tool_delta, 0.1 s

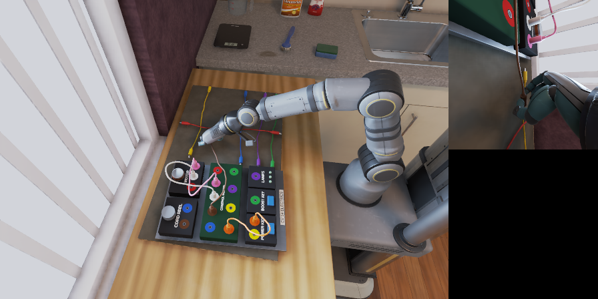R -58 696 572, -20 87 46, -92 0 -39, 1, tips 15 28 90, 15 47 92, 5 37 54. Base. Camera 1623, 0 79 61, 100 1 0

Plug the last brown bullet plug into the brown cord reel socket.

R495501494500500500499t501506498i501494497m500501499
